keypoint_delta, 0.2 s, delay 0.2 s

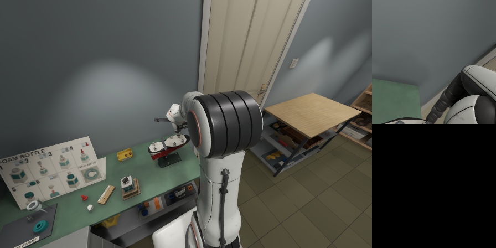R -45 623 639, 1 100 1, 11 -1 99, 2, tips 21 49 177, 23 79 179, 9 64 89, -14 61 79, -32 59 72. Base. Camera 835, 0 65 76, 100 0 0

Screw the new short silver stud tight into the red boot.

R498501495499500514511499501t504521494i504479492m500500500r500500500l501500500 B500500500
